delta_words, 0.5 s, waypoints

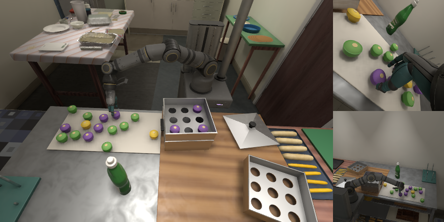R -255 608 566, 0 100 0, -2 0 -100, 37, tips 13 5 104, 12 74 105, 5 37 62. Base. Camera 1554, 3 73 68, 100 -4 0

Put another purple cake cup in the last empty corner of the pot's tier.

R down 31 away 2 close 1t500499500i500500500m500500500 B500500500
